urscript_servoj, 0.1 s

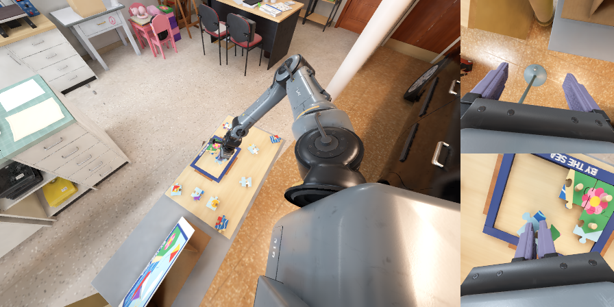R joints 63 79 -118 103 -15 -15 -95, 359 -447 84, 35 10 -93, 29 -96 1, 10. L joints -27 -8 25 138 38 -97 102, 245 423 212, 23 12 -96, -25 -95 -18, 94. Torso joints 648. Base. Head -73 61. Camera 179 -62 903, 14 -46 -88, -96 -29 0
servoj([1.1006, 1.3827, -2.0678, 1.7988, -0.2541, -0.2619, -1.6630]) # right
rq_move(227) # right
servoj([-0.4647, -0.1320, 0.4432, 2.4097, 0.6635, -1.6918, 1.7733]) # left
rq_move(0) # left
set_torso([0.648])
set_base([0.000, 0.000, 0.0000])
set_head([-1.2746, 1.0715])

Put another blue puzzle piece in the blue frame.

servoj([1.1243, 1.3741, -2.0617, 1.7026, -0.2887, -0.1122, -1.8278]) # right
rq_move(254) # right
set_base([0.000, 0.000, 0.0001])
